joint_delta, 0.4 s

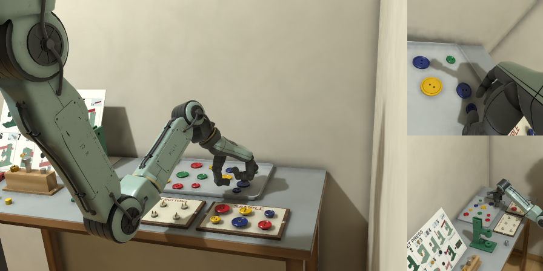R joints -9 15 105 -25 -91 38, 642 11 24, 1 0 -100, 80 -59 1, 17, tips 22 31 129, 23 82 130, 8 53 90, -13 49 80. Torso joints 586. Base. Camera -280 -696 568, 71 63 -32, 64 -76 -7

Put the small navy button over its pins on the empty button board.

R499499490490503518501t500500500i500500500m500500500r500500500 B500500500
